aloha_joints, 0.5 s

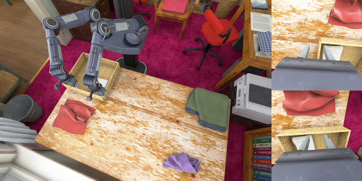R joints 11 66 40 60 -59 77 33, 622 -137 933, 0 0 -100, 0 -100 0, 50. L joints -35 75 -57 57 37 69 -7, 622 91 933, 0 0 -100, 0 -100 0, 49. Torso joints 566. Base. Camera 880 495 1837, -38 -17 -91, -33 94 -4
[-0.603, 1.302, -0.997, 1.002, 0.647, 1.206, -0.117, 0.45, 0.184, 1.153, 0.706, 1.045, -1.026, 1.340, 0.575, 0.46, 0.566, 0.000, 0.000, 0.000]

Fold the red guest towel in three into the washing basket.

[-0.603, 1.305, -0.997, 0.997, 0.647, 1.208, -0.113, 0.45, 0.186, 1.154, 0.706, 1.043, -1.026, 1.340, 0.571, 0.46, 0.566, 0.003, -0.008, -0.001]
